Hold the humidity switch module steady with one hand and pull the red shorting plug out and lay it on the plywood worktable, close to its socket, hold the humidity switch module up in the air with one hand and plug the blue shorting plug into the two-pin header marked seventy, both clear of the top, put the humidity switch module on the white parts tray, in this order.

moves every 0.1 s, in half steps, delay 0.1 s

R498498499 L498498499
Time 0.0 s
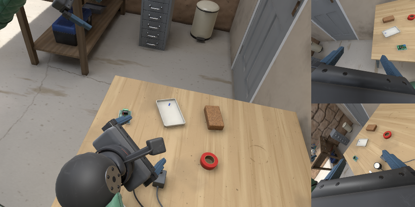C546 R504614333538553575566541437110e504647185 L458605456579560511481542411110e329653494

Le493488502
L498496499e478466508
Le468452510
Le467450509
Le468452507
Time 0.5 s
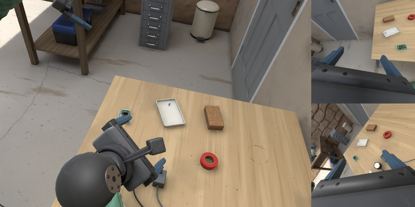C546 R504614333538553575566541437110e504647185 L458605456579560512481542411110e324646495

Le472456505
Le476458504
Le480458502
Le480462502
Le483466502
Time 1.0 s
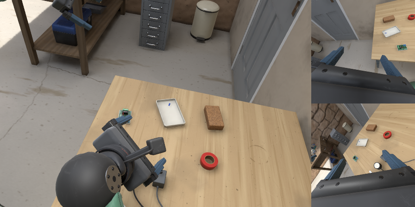C546 R504614333538553575566541437110e504647185 L458605456579560512482542411110e315632496

Le486470501
Le492474501
hold
hold
hold
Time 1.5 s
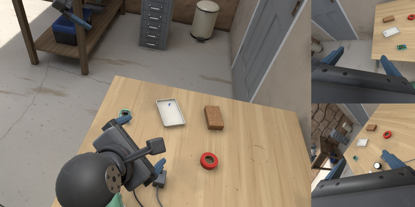C546 R504614333538553575566541437110e504647185 L458605456579560511481542411110e310624496

R498498499500500500460 L504510480496500499470
R498498499500500500460 L509524458494498498500
R500498497500500500460 L515534442491496498500
R500496497500500500460 L519544430487496497500
R498496496500500500460 L520550423487496497500
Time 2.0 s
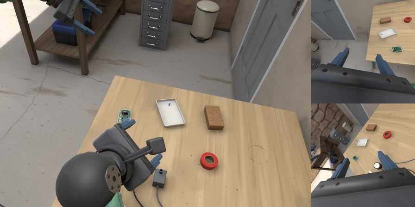C546 R504614333538554575566541437074e504647185 L461612447580559509484536408080e314627497

R497498497500500500460 L521552419487496497500e557532503
R498498499501500498471 L522552417485496496500e562538500
L521552416485494496500e573548496
R498498499500500500500 L522556414484494497500e578556494
L524556418484496497500
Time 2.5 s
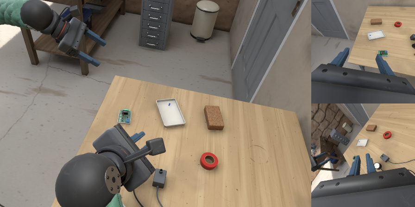C546 R504614333539553575567541437018e504647185 L467627424582558505489524403080e330637497

L525558420484496497500
L526560422485496496500
L529564428484496497500
L531564437484496497500e557568472
L534564453487496497500e543562473
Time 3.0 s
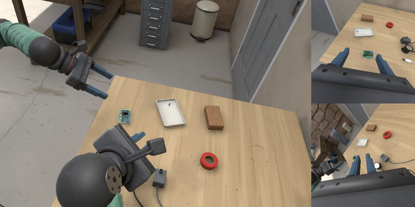C546 R504614332538553575566541437018e504647185 L476644404583556500494509401080e350654492

L533558470488498498500
L527548483490498499500
L519534490493498499500
L509516495
hold
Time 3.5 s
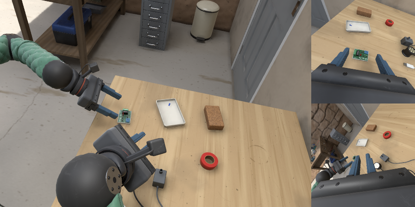C546 R504614332538553575566541437018e504647185 L484658397584555497496500400080e357668487

hold
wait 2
R496496502 L496496502
R494494501
R494494501 L496496502
hold
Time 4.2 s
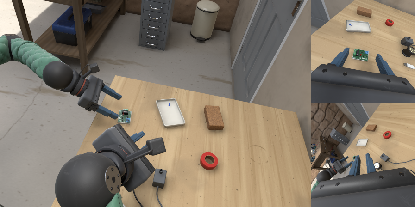C546 R504613332538553575566541437018e504647185 L483658397584555497496500400080e357668486

hold
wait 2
R496498505500498500500
R495500512500496500500e505502509
R496502520498494499500e510498513
R495502527500492497500e513500519
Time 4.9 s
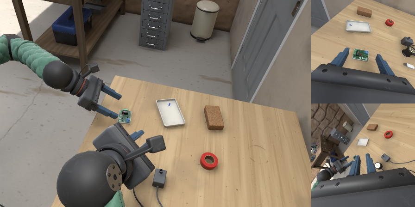C546 R503614334537554576568541439018e505647186 L483658397584555497497500400080e357668486

R493506536500490497500e516498524
R493510543498488496500e520494529
R490510549498484496500e520490532
R488514555498482496500e522488534
R487516559497482495500e526484537
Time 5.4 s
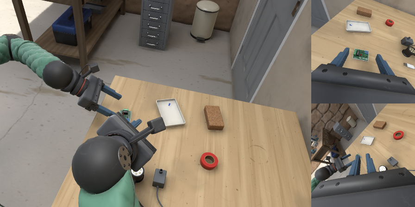C546 R502617346529554579576538447018e509644192 L483658397584555497497500400080e357668486

R486520564498480493500e525482542
R483522567498478493500e525478542
R482526568496478492500e527472543
R482530566495480491500e527468543
R482534566495478491500e525466545
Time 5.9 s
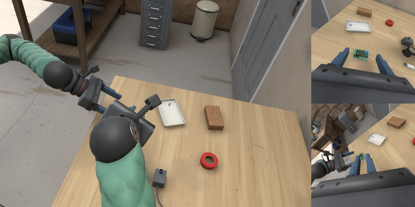C546 R499624364517555582587530461018e516637203 L483658397584555497497500400080e357668486

R482536563495478491500e523462548
R484538560496480489500e521460546
R488540552495482488500e519460542
R490542546493482489500e517456542
R493542543493482489500e515454541
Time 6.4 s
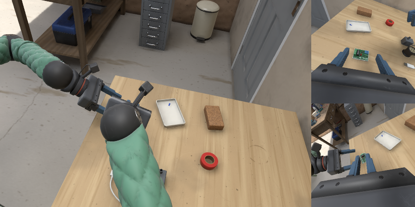C546 R495636380507558581595519478018e522626215 L483658397584555497497500400080e357668486

R496542536495484488500e512452536
R501540530495486488500e510456535 Le498500499
R502534523495488488500e508460530 Le500500500
R505536519493490489500e507466532
R506528515495492491500e505462525
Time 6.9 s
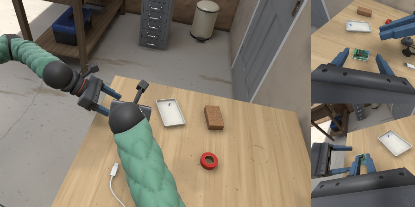C546 R495648390503561579599507490018e525613224 L483658398584555497497500400080e357668487

R507526511496492492500e503468521
R508522506495494493500e503478518
R505514504497496495500e503482515
R502510501498496496500e501488514
R500504500e501496511
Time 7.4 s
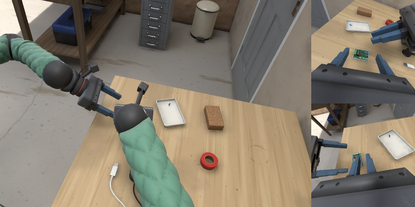C546 R497654392502564577600501496018e526605229 L483658398584555497496500400080e357668487

R501500498
hold
hold
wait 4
R498498496
hold
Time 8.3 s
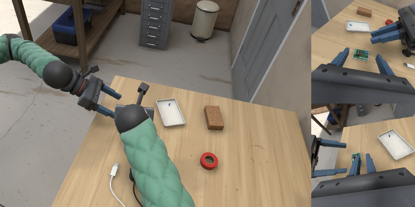C546 R498655392502564577600501497018e526604229 L483658398584555497496500400080e357667487

hold
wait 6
R485504508 L508512499
R471514520 L516526500
R463522526500502500500 L513538500
R460524526e510522547 L506538499500502497500
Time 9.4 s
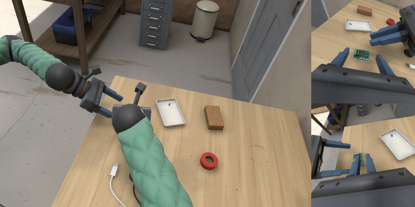C546 R495657394502564577600500497018e527606232 L485661398584555497497500400080e357669486

R464520522 L498532499
R472512515 L498522499
R484506507 L498512499
hold
R500498497 L500496497
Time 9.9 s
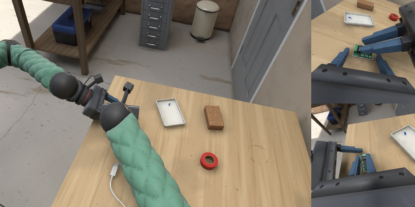C546 R487662400503564577600500496018e528610240 L486669398584554496496500400080e354674484

hold
hold
hold
R498496499 L500496497
L501496496
hold
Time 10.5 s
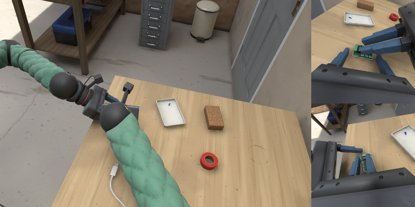C546 R487662400503564577600500496018e528610240 L486669398584554496496500400080e354674484

hold
R498498499
hold
R498500499 L500498497502500501460
R500504497 L500498497502500501460
R500508497 L498496499500500500460
R498512499 L498496499500500500490
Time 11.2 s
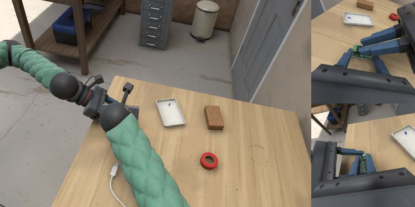C546 R487662400503564577600500496018e528611240 L486669397584554496496500400059e355674484

R498512499 L498498499500500500490
R498508499 L498498499500500500490
R498506499
hold
hold
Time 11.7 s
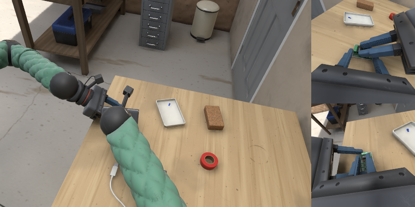C546 R487666400503564577600500496018e528613241 L486669397584554496496500400059e355674484

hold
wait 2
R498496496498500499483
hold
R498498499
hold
